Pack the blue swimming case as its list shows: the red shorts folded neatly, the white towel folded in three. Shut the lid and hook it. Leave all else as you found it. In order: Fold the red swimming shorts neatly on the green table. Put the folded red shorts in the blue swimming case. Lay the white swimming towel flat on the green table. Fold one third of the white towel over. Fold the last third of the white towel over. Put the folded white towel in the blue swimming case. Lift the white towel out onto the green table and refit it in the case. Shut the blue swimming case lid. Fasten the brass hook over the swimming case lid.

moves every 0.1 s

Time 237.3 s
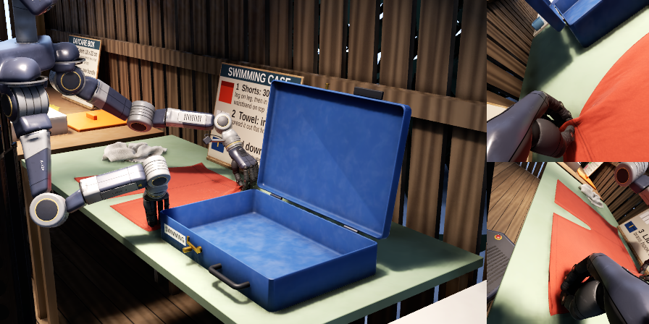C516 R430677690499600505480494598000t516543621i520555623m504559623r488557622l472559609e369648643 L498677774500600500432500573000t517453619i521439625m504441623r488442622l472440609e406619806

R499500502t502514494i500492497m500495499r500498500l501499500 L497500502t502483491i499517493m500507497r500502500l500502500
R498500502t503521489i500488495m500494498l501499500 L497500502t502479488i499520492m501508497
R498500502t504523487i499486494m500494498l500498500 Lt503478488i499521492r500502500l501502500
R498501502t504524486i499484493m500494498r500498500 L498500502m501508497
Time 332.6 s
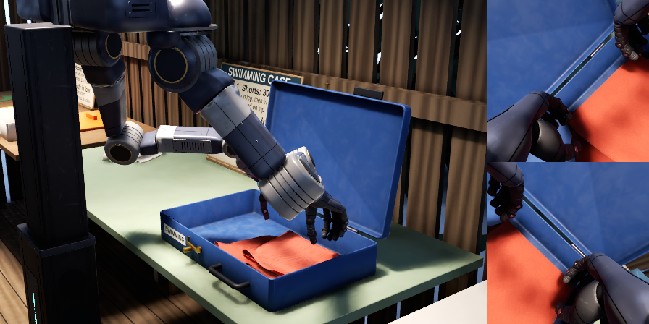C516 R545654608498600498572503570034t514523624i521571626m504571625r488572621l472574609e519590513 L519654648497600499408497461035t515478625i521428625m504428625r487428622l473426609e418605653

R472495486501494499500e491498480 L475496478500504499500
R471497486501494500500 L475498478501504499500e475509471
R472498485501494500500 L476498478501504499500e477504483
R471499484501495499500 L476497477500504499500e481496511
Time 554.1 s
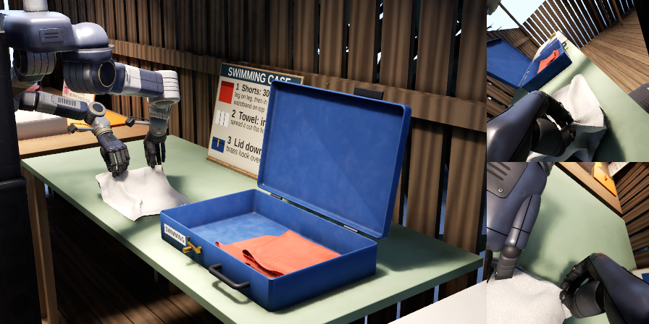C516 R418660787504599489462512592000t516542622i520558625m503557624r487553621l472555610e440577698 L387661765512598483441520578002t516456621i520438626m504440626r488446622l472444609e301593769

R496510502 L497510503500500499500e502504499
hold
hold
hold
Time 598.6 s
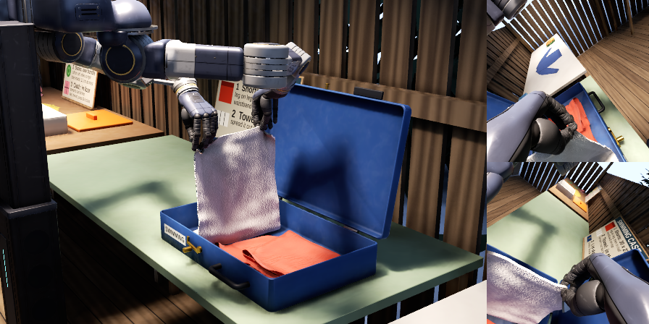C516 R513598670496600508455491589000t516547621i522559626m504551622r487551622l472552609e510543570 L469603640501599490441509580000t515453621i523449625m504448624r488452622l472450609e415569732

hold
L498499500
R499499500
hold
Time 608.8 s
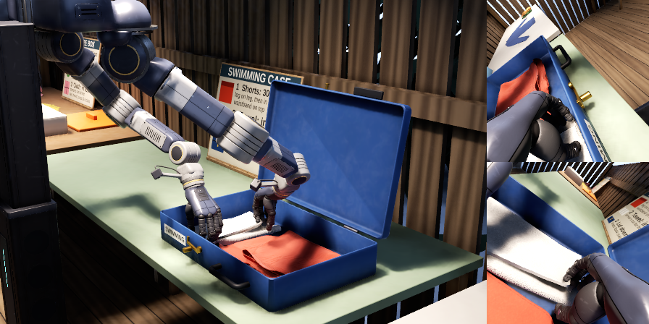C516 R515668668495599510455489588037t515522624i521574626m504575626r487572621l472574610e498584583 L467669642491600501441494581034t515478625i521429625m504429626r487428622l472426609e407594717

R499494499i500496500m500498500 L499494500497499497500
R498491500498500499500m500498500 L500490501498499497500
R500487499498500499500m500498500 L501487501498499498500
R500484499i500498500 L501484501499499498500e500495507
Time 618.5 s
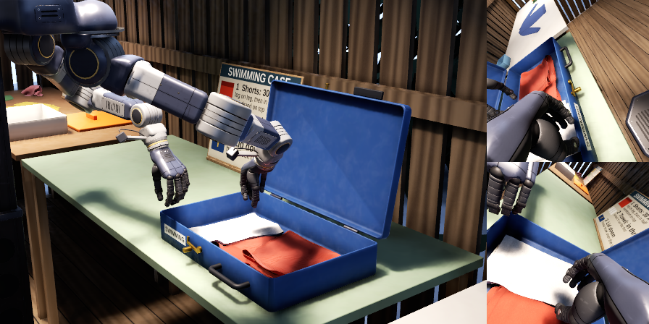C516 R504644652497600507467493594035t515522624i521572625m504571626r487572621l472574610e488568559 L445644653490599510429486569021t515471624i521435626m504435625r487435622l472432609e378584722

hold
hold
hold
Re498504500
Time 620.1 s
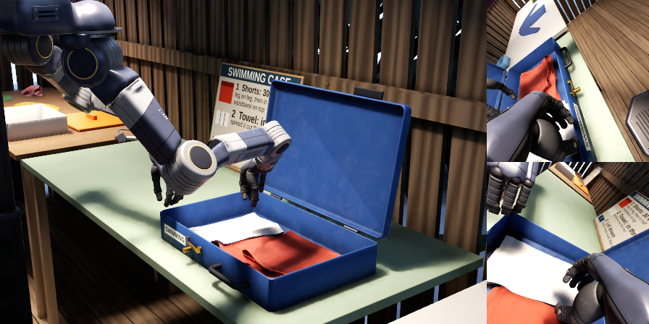C516 R504644652497600507467493594035t515522624i521572625m504571626r487572621l472574610e469596565 L445644653490599510429486569021t515471624i521435626m504435625r487435622l472432609e377584722

Re486514516
Re487513516
Re488511517
Re488509517
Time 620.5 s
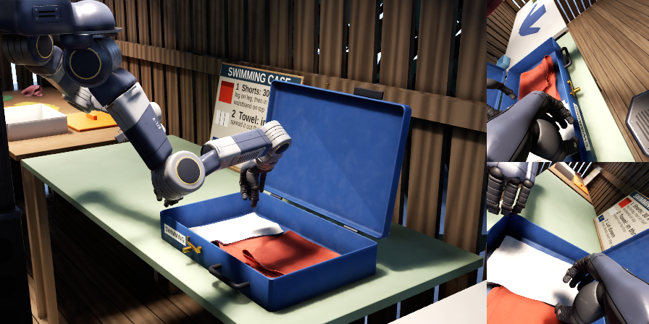C516 R504644652497600507467493594035t515522624i521572625m504571626r487572621l472574610e463603572 L445644653490599510429486569021t515471624i521435626m504435625r487435622l472432609e377584721

Rt500503500i500497500m500496500r500497500l500498500e489508516
R503494498502503500500t500504500i500498500m500498500r500496500l500496500 L497500498500500499500
R508487496504505500500t501515497i500493499m500495499 L496499497501501497500
R511483494505507500500t500502500i500499500m500498500 L496499496501501496500
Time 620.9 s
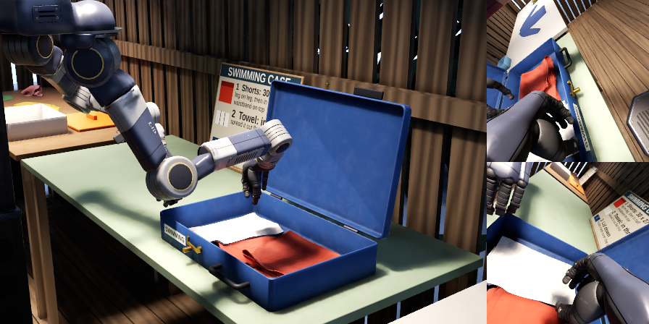C516 R506642651497599510470490595026t515527624i521569625m504568625r487568621l472570610e459605575 L444644653492599511430487570021t515471624i521435626m504435625r487435622l472432609e377584721

R512481494506508501500t501511498i500493499m500495499 L496500495502501496500
R514479494507510501500t499495501i500501500m500501500 L496500494502501496500
R516477494506510500500t499496501i500501501m500501500 L496500494502502495500
R517476493506511500500i500503501 L495500494502502495500
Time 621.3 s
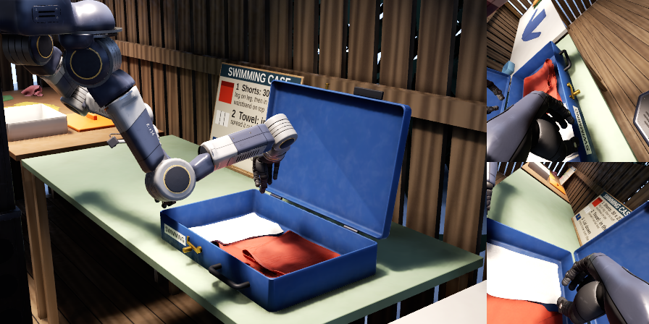C516 R513633649498598519484481597022t515529624i521566625m504567625r487568621l472570610e459605573 L443644650499599513430490571021t515471624i521435626m504435625r487435622l472432609e375586721

R517474493507511501500 L495500493502502494500
R518472493507512501500 L496500493503503493500
R519471493506513500500 L495500492503503493500
R519470493506513500500 L496500491503503493500
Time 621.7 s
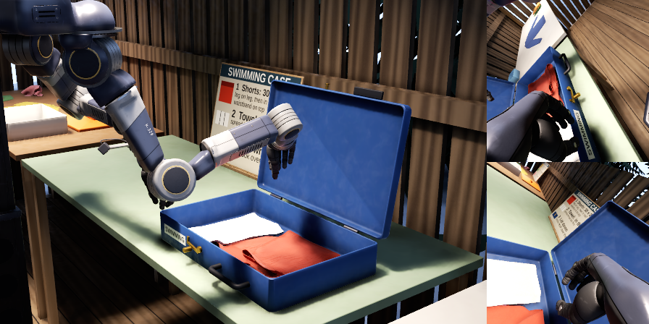C516 R520622647501596528500472596025t515527624i521567626m504567625r487568621l472570610e459605572 L442645648508598517432493573021t515471624i521435626m504435625r487435622l472432609e372588719

R520469493506513500500 L496500490503504492500
R521468493505514499500 L496501491504504492500
R521467493503514500500 L496501491504504492500
R522467494502515500500 L496501490504504491500
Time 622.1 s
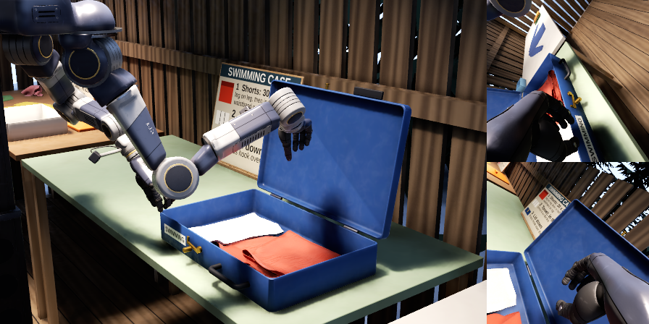C516 R530609644508593535520464591025t515527624i521567626m504567625r487568621l472570610e462603571 L442645644520596521436496576021t515471624i521435626m504435625r487435622l472432609e370592717

R522465494501515499500e513491504 L497502490504504491500
R521462493501515499500 L497503490505505491500
R520460493501516500500 L497504489505506491500
R520458492500517500500 L498505488505506490500
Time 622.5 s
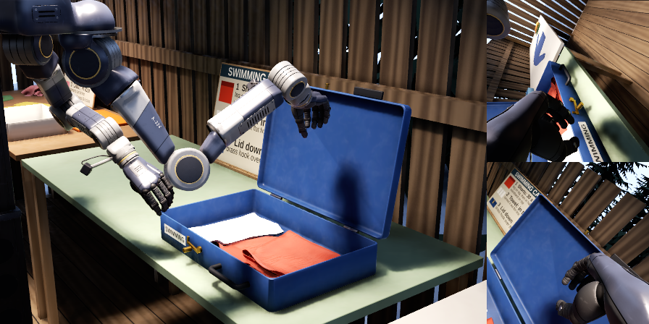C516 R541592641516593534540462584025t515527624i521567626m504567625r487568621l472570610e469598572 L441646640535590526441499581021t515471624i521435626m504435625r487435622l472432609e368595713

R520457492500516499500 L498506488506506490500
R521458493500516499500 L498508488506507490500
R521461494500515499500 L499509488506507490500
R520467497500514500500 L499509488505506490500
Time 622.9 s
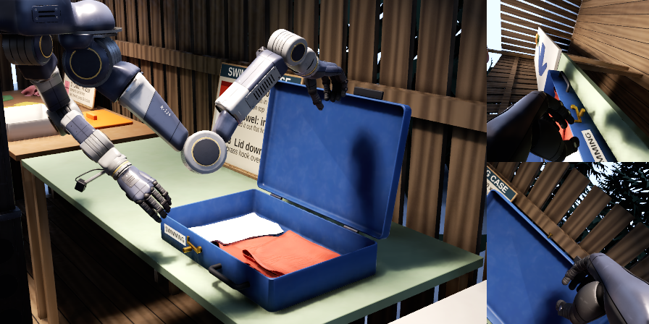C516 R552572637525592529561462569025t515527624i521567626m504567625r487568621l472570610e478589574 L442649634552580530451500587021t515471624i521435626m504435625r487435622l472432609e366599710

R520474500500512500500 L499509488505506490500
R521481503499510500500 L500509488505505490500
R521486506499508501500e512482517 L501509489505505490500
R522490509498506502500e511481523 L502510490504505490500
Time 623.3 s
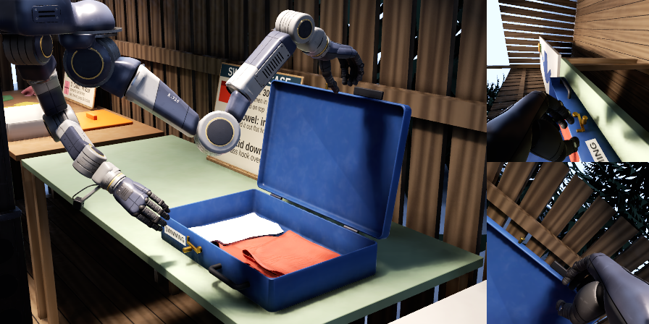C516 R562563638528593524572463559025t515527624i521567626m504567625r487568621l472570610e485580579 L443653628566568531458500591021t515471624i521435626m504435625r487435622l472432609e364603705

R523493512497504503500e512476524 L502511490504504490500
R524495513496504504500e512471522 L502512490504503491500e501506490
R523495514496503505500 L502512491503503491500e508504493
R521496513496502505500 L503510492503503492500e509503494
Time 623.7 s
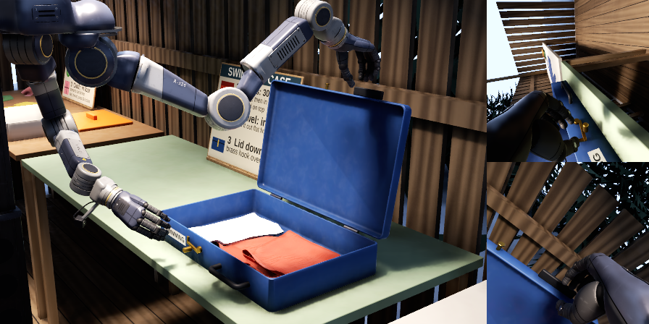C516 R573561644522596517577472557025t515527624i521567626m504567625r487568621l472570610e490567588 L445658624577556531463500593021t515471624i521435626m504435625r487435622l472432609e364605700

R518498512496502504500 L502509492503503493500e507503494
R510498507 L500505495502502495500
R502499502499501500500
L498500500
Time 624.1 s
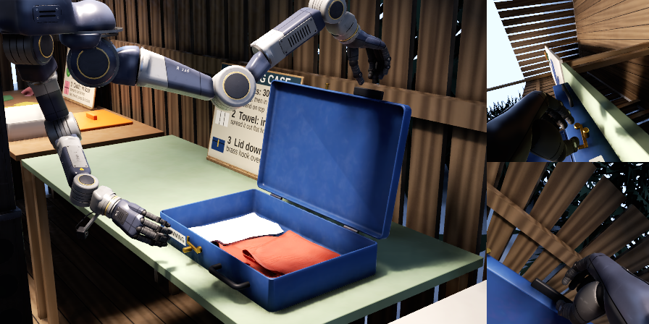C516 R578561647518597513580478556025t515527624i521567626m504567625r487568621l472570610e492558592 L446660622581550530466500594021t515471624i521435626m504435625r487435622l472432609e366606698

R498498500500500500500
hold
R498499500
R499500500i500499500m500499500r500499500
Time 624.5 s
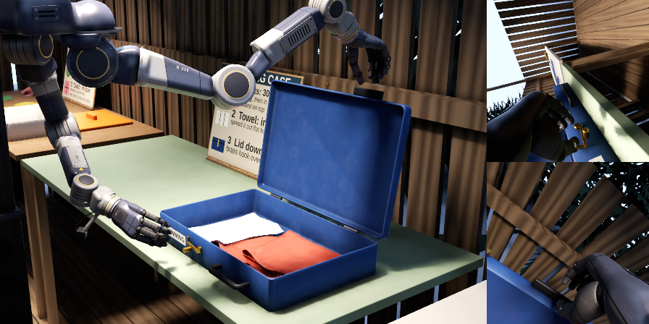C516 R578561647518598513580478556025t515527624i521567626m504567625r487568621l472570610e492558592 L446660622581550530466500594021t515471624i521435626m504435625r487435622l472432609e366606698

R501501501
R504501502499500501500t500501500m501500500l500499500
R506503504498500503500i500499500m500499500
R506505504498500503500m500501500r500499500
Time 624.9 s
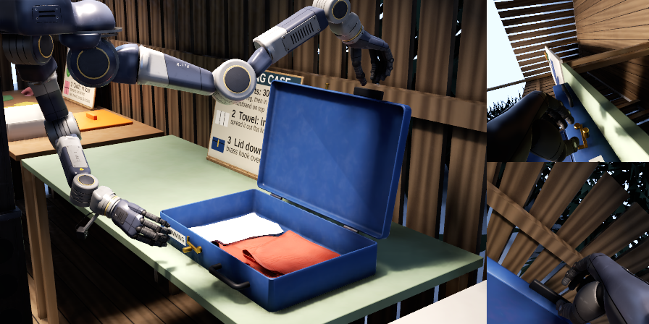C516 R581562648516598511580481557024t515527624i521566626m504566625r487567621l472569610e493554594 L446660622581550530466500594021t515471624i521435626m504435625r487435622l472432609e366606698

R504506504498500503500m500499500
R502507502498500503500m500501500l500499499e502485503
R501508501498500502500t500504499i500497499m500499500e502488500
R500508499498500502500t500501500i500499500m499500500l500499500e500492503
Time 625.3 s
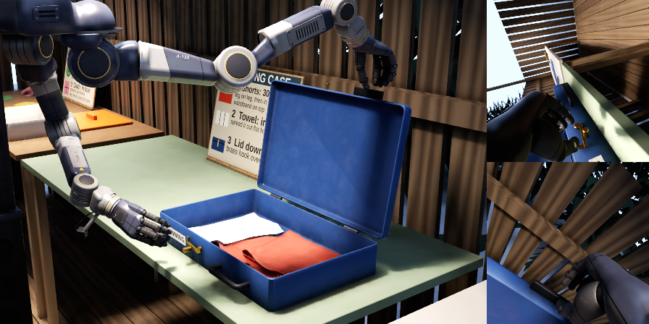C516 R583566649511599508581486557023t515528624i521565625m504566625r487566621l472568609e493548595 L446660622581550530466500594021t515471624i521435626m504435625r487435622l472432609e366606698

R498508500498500502500t500504499i500498499m500499499e500494504
R498507501499500502500t500499500i500501500m500499500
R498504500t500502500i500499500
Rt501506499i500497500m500498500
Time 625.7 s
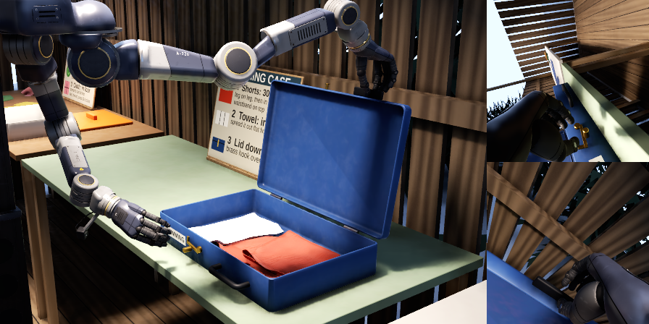C516 R583569649508599506581490557020t515530624i521564625m504565625r487566621l472568609e493547596 L446660622581550530466500594021t515471624i521435626m504435625r487435622l472432609e366606698

Rt501510498i500495499m500498499
Rt500497500i500501500m500500501
Rt500496501i500499501m500498501r500498500l500496500
Rt499496501i500498501m500496501r500496500l500494500
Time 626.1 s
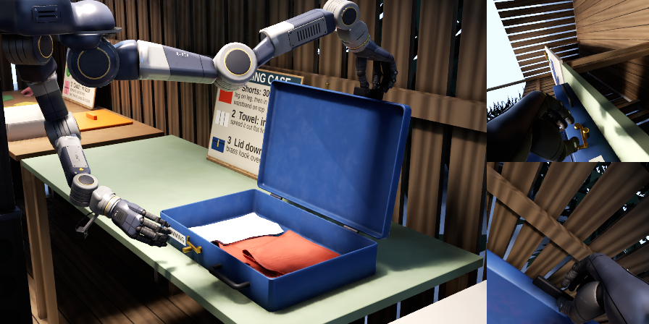C516 R582569649508599507581489557016t515532624i521562625m504564625r487566621l472567609e493547596 L446660622581550530466500594021t515471624i521435626m504435625r487435622l472432609e366606698

Rm500494500l500494500
R497500500i500494500m500494500r500496500l500494500
R496500499i500495500m500494500r500496500l500494500
R496500498i500494500m500494500r500496500l500494500
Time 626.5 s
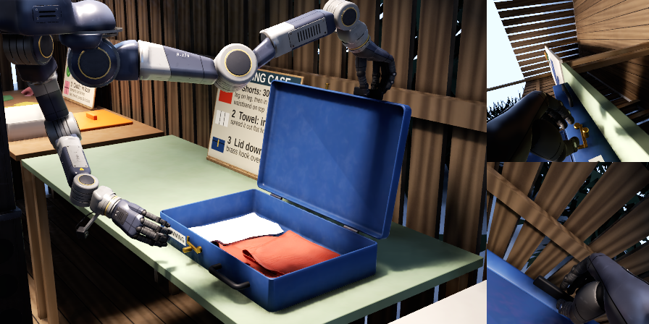C516 R582569649508599507581489557013t515529625i521557626m504557626r487561621l472559610e493548596 L446660622581550530466500594021t515471624i521435626m504435625r487435622l472432609e366606698

R497500499i500494500m500494500r500496500l501494500
R497500499t501506499i500498499m500499499r500492500
Rt501514497i499494497m500497498r500491500l500496500
R497500499t502523493i499490495m501495497
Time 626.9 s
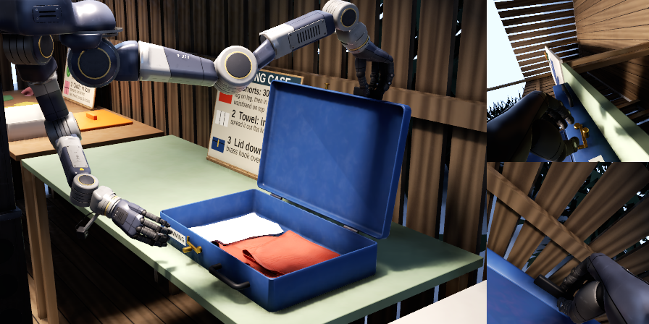C516 R582570649508599507581489557006t515533624i521553625m504553625r487553622l473553610e493549595 L446660622581550530466500594021t515471624i521435626m504435625r487435622l472432609e366606698

Rt503526489i499486493m501493496r501496498
Rr502494497
Rt503525489i499485493m500491496l501498500
Rr501494498
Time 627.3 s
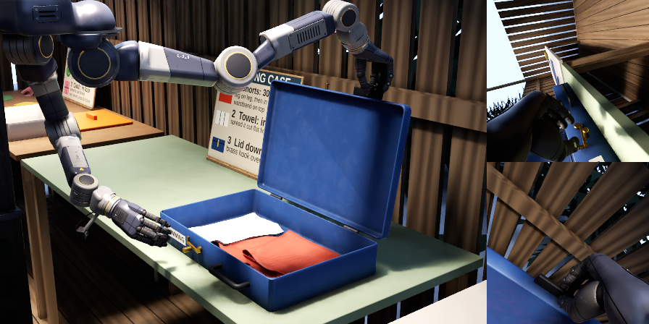C516 R582570649508599506581490558003t516535623i523553625m504553625r488553622l472551610e493549595 L446660622581550530466500594021t515471624i521435626m504435625r487435622l472432609e366606698

Rt502525490i497485494
R494498498m501492496
R488497494501500498500
R483496491502500497500
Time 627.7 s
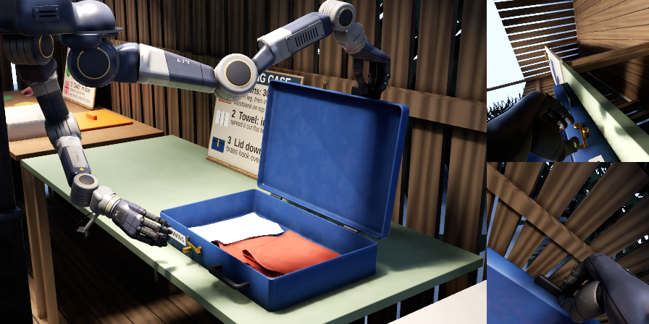C516 R579569647510599507581487558002t515535624i521552625m504552625r487553622l473549610e493553593 L446660622581550530466500594021t515471624i521435626m504435625r487435622l472432609e366606698

R479496488502500496500e494533491
R476496485503500496500e490537495
R474497483503501496500e488536495
R473498483503501496500r501494497e487534493
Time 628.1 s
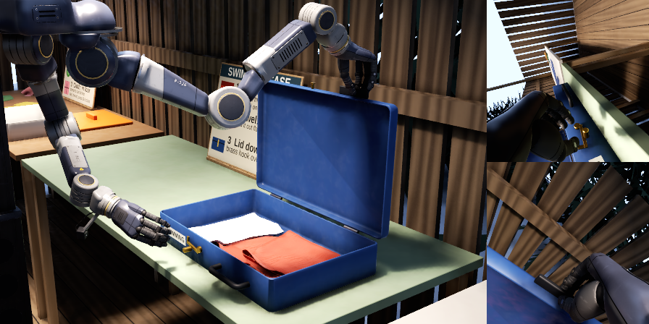C516 R570568641517598512580479557002t515535624i521552625m505552625r487553622l473549610e489569589 L446660622581550530466500594021t515471624i521435626m504435625r487435622l472432609e366606698

R473499482503500495500e486532492
R473501482503500495500
R473502482503500496500
R474503483503500496500
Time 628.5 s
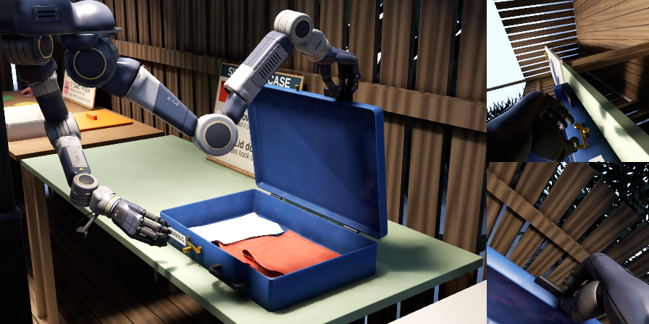C516 R559568633524595517578470555002t515535624i521552625m505552625r487552622l473549610e483583584 L446660622581550530466500594021t515471624i521435626m504435625r487435622l472432609e366606699

R477503485503500496500
R480504486503500497500
R482504488502500497500
R487503491501501498500
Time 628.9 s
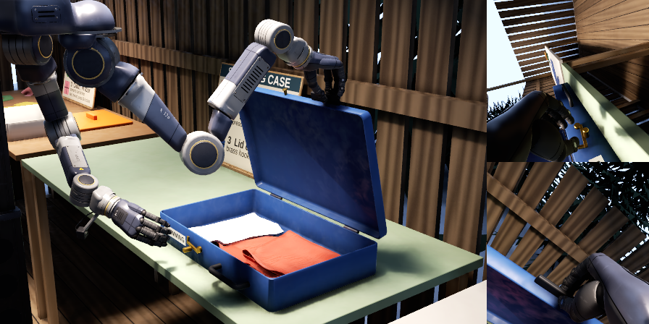C516 R551569628530593521576464554002t515534624i521552625m505552625r487552622l473549610e476592580 L446660622581550530466500594021t515471624i521435626m504435625r487435622l472432609e366606699

R494502496
hold
Rt503526489m500494497
hold
R497501498501500500500
R491503494502500499500
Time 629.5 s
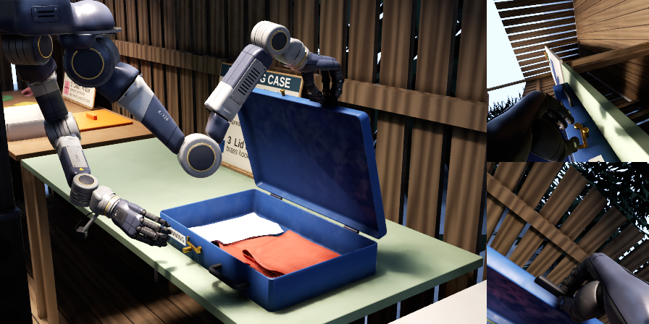C516 R549569626530593521576463553002t515534624i521551625m504552625r487552622l473549610e474593579 L446660622581550530466500594021t515471624i521435626m504435625r487435622l472432609e366606699

R485505490502500497500
R482507487502500496500
R480508486503500496500
R478510485503500496500
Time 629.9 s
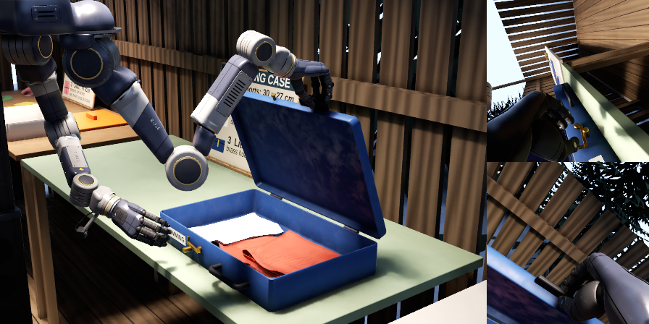C516 R542572621535590525574457552002t515534624i521551625m504552625r488552621l473549610e466600577 L446660622581550530466500594021t515471624i521435626m504435625r487435622l472432609e366606699

R477512484503500496500
R476514483504500496500
R475516482504500495500
R475518482504500495500
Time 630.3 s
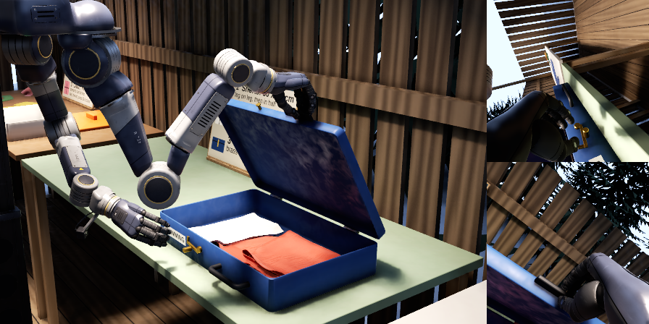C516 R532577614542586530570448550002t515534624i521551625m504552625r488551621l473549610e450610575 L446660622581550530466500594021t515471624i521435626m504435625r487435622l472432609e366606699

R475519482504500495500
R475521482504500494500
R476523482504501494500
R476525483504501495500i499488494m500495498
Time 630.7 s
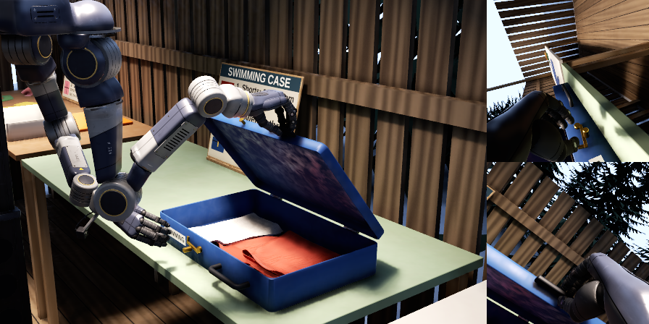C516 R521585606550579535565439546002t516534624i521551625m504551624r488551621l473549610e427615576 L446660622581550530466500594021t515471624i521435626m504435625r487435622l472432609e366606699

R477526484504500495500
R479527484504500494500
R481527485504500494500
R482527486504500495500
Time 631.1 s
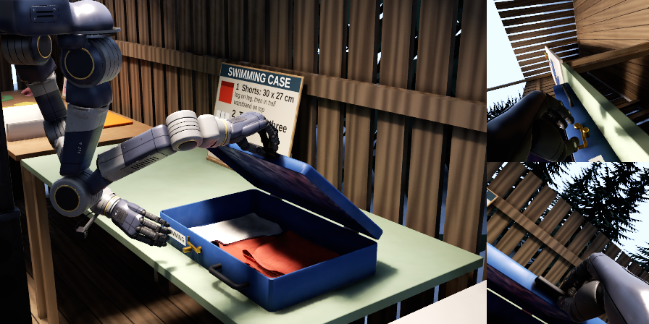C516 R511596600557572540559431542002t515533624i520551624m504551624r488551621l473549610e404614582 L446660622581550530466500594021t515471624i521435626m504435625r487435622l472432609e366606699

R484527488504500495500
R486527489504500496500t502528488i500489495r500497499
R488526490504500496500
R490524491503500496500e488493512
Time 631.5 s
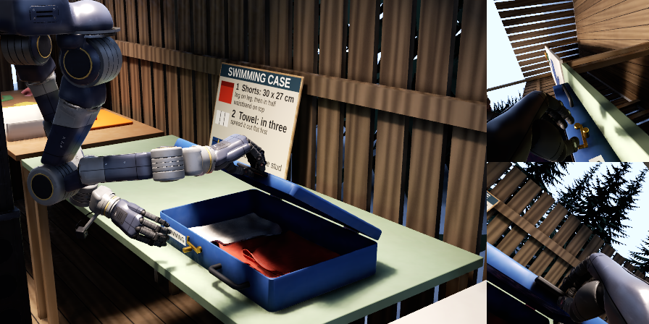C516 R504606595562565544553424538002t515533624i521550624m504551624r487550621l473549610e392609587 L446660622581550530466500594021t515471624i521435626m504435625r487435622l472432609e366606699

R491523492503500497500
R493521494503500497500
R496516496i499490496m500497499
R500508498
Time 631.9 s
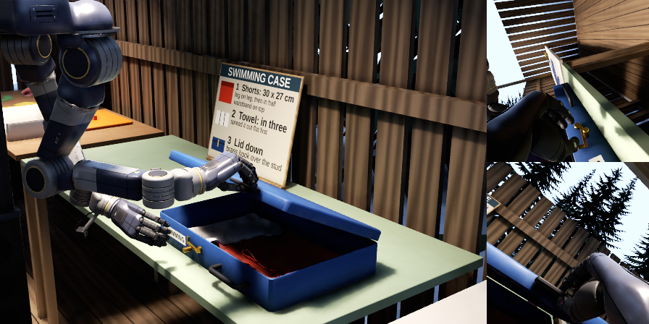C516 R501613592565561546550421535002t515533624i521550624m504551624r487550621l473549610e389607591 L446660622581550530466500594021t515471624i521435626m504435625r487435622l472432609e366606699

R502503500500500500500
hold
hold
R501507499501500500500
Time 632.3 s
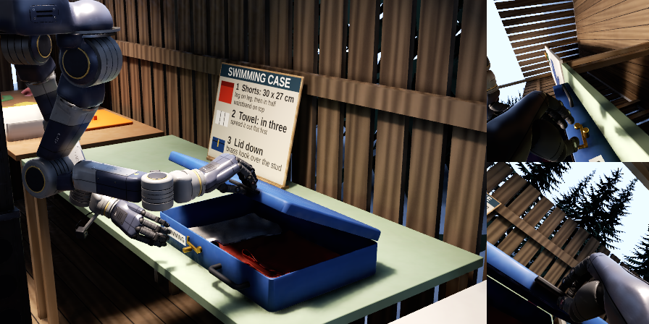C516 R500614592565561546549420535003t516533624i522550624m504551624r487550621l473549610e389607591 L446660622581550530466500594021t515471624i521435626m504435625r487435622l472432609e366606699

R498512497502500499500
R497516496502500498500
R497518496502500498500
R496520496502500497500
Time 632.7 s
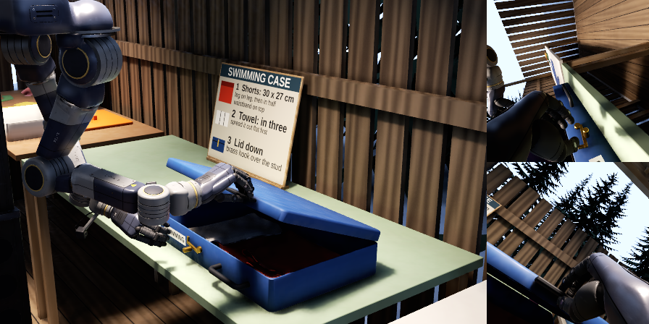C516 R498620590567557547547418533003t516533624i522550624m504551624r487550621l473549610e388607592 L446660622581550530466500594021t515471624i521435626m504435625r487435622l472432609e366606699

R496521496502500497500
R497523496503500497500
R497524496503500497500
R497525497502500497500
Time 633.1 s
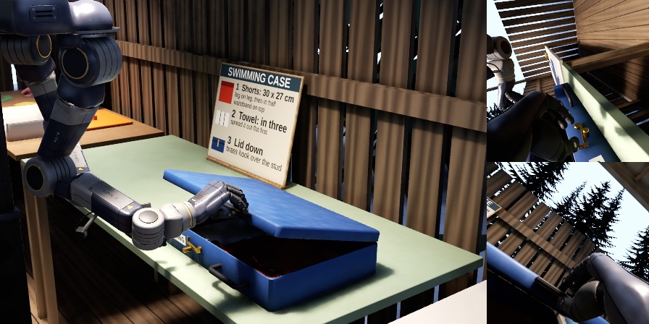C516 R495628588570551550542414530003t516533624i522550624m504551624r487550621l473549610e389607592 L446660622581550530466500594021t515471624i521435626m504435625r487435622l472432609e366606699

R498525497502500496500e510504500
R499525497503500496500e512505500
R499525498503500497500
R500524499502500498500
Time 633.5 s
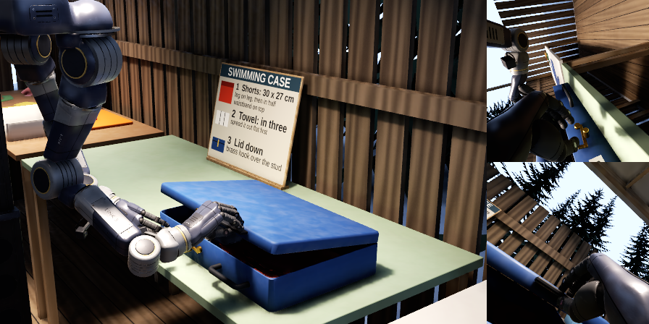C516 R493639587573545551536411526003t516532624i522550624m504551624r487549620l473549610e393609592 L446660622581550530466500594021t515471624i521435626m504435625r487435622l472432609e366606699

R501523499502500497500
R502522499502500497500
R502519500502500498500
R503517500501500499500
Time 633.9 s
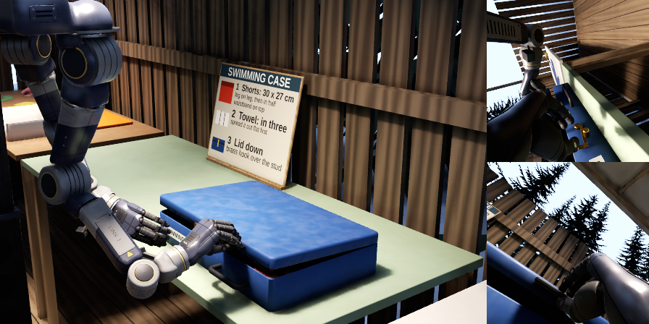C516 R491647586575539553532408522003t516532624i522550624m504551624r487549620l473549610e398611590 L446660622581550530466500594021t515471624i521435626m504435625r487435622l472432609e366606698

R503515501501499499500
R504509501t501531487i498492497m501498500r501499500
hold
R505501502499500501500
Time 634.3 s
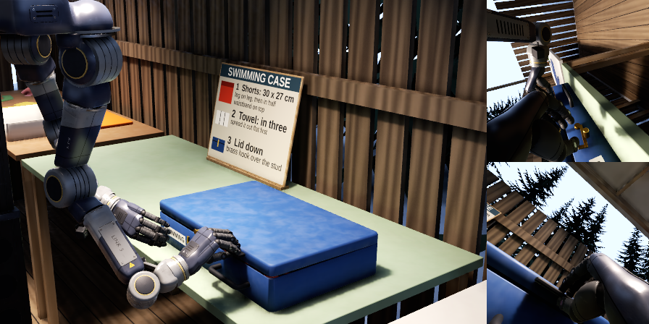C516 R491651586576537554530407521004t516532624i521550624m504551625r488550621l473549610e401612588 L446660622581550530466500594021t515471624i521435626m504435625r487435622l472432609e366606699

hold
hold
R505502501
R505504502
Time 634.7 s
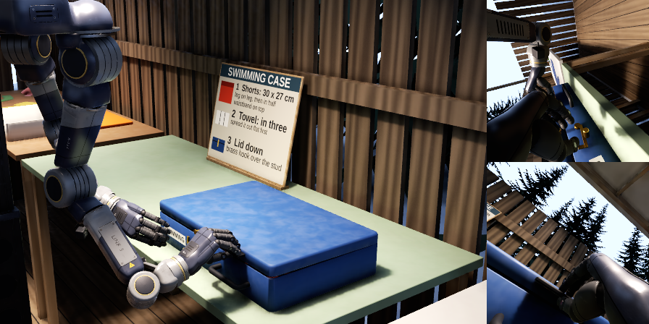C516 R491651586576537554530407521004t515532624i521550625m504552625r488550621l473549610e401612588 L446660622581550530466500594021t515471624i521435626m504435625r487435622l472432609e366606698

R505504502
R505504502
hold
hold
Li500499500
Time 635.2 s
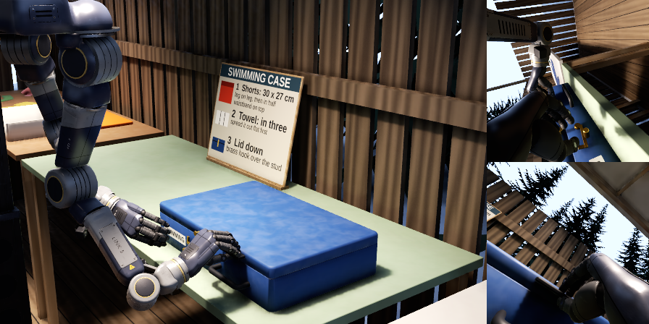C516 R491652586576537554530407521004t515532624i521550625m504552625r488550621l473549610e402612588 L446660622581550530466500594021t515471624i521435626m504435625r487435622l472432609e366606698

Lt514495500i501487501m500495502r500499500
Lt538478492i502463498m499472505r499488502l499496500
Lt549459477i504439484m499439496r497457500l494482499
Lt537445462i504441476m500427481r496441490l490462491
